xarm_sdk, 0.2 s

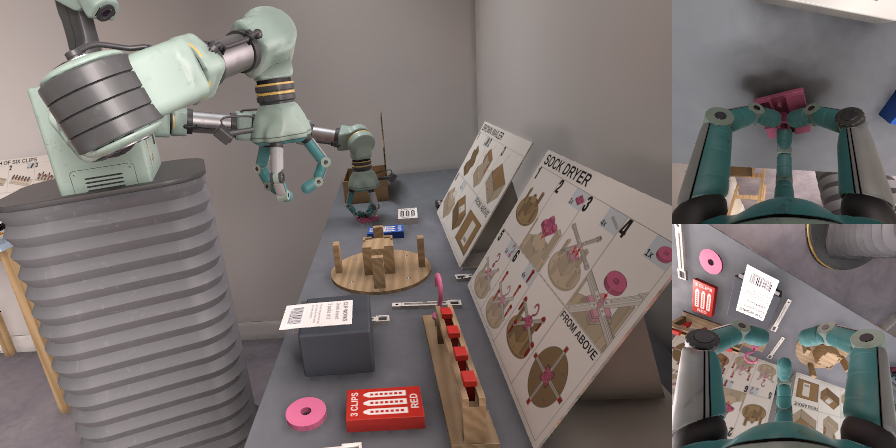R 338 -397 260, 0 0 -100, 43 90 0, 36, tips 0 -26 132, 22 13 132, -22 13 132. L 658 156 15, 0 1 -100, 22 -98 -1, 9, tips 0 12 132, 11 -6 132, -12 -6 132. Base. Camera 219 -1099 431, 25 92 -31, 95 -29 -12
right.set_servo_cartesian([338.4, -397.5, 259.5, 179.9, -0.1, 154.7])
right.set_gripper_position(218)
right.move_thumb(0.0, -26.4, 132.4)
right.move_index(22.5, 13.3, 132.2)
right.move_middle(-22.5, 13.3, 132.1)
left.set_servo_cartesian([657.7, 156.2, 15.2, -179.6, 0.0, 12.5])
left.set_gripper_position(56)
left.move_thumb(0.0, 12.5, 131.5)
left.move_index(10.8, -6.0, 132.1)
left.move_middle(-11.5, -6.2, 132.5)
base.move(0.0, 0.0, 0.0)

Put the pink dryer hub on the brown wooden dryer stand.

right.set_servo_cartesian([338.2, -397.5, 259.6, 179.9, -0.1, 154.7])
right.set_gripper_position(223)
right.move_thumb(0.0, -26.9, 132.1)
right.move_index(22.7, 13.6, 132.3)
right.move_middle(-22.7, 13.6, 132.3)
left.set_servo_cartesian([649.2, 143.0, 42.5, -179.6, -0.1, 12.5])
left.set_gripper_position(0)
left.move_thumb(0.0, 10.5, 130.3)
left.move_index(5.5, -3.6, 129.4)
left.move_middle(-6.7, -4.1, 129.1)
